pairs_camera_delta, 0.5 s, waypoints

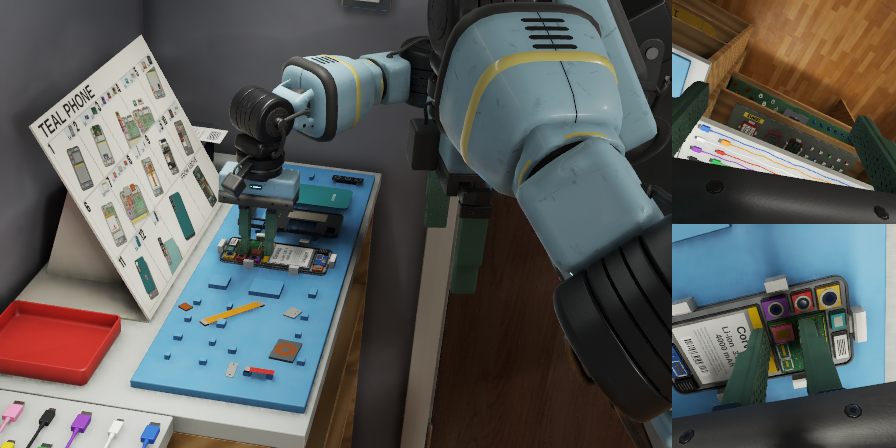R -118 31 1503, -7 89 45, -98 -13 11, 24. L 100 18 888, -7 89 45, 10 46 -88, 110. Base. Camera 744, 7 -89 -45

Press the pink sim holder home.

R: position x=+0 y=-5 z=-4 rotation rx=+0.0 ry=+0.0 rz=-0.1 grip=-6 | base forward=+0 left=+0 turn_left=+0.0
